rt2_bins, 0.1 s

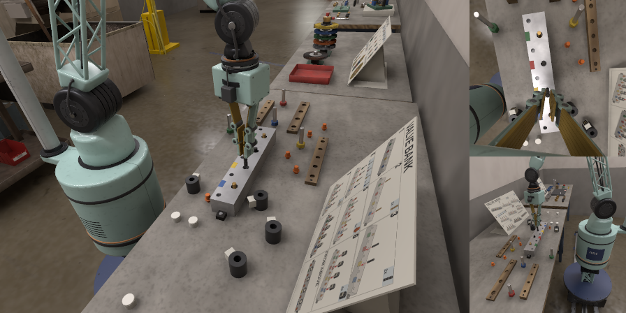R 115 -460 121, 0 0 -100, -26 -97 0, 11. Base. Camera -502 -730 582, 73 36 -59, 40 -92 -7

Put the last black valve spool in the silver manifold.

0 128 128 128 128 128 128 255 128 128 128
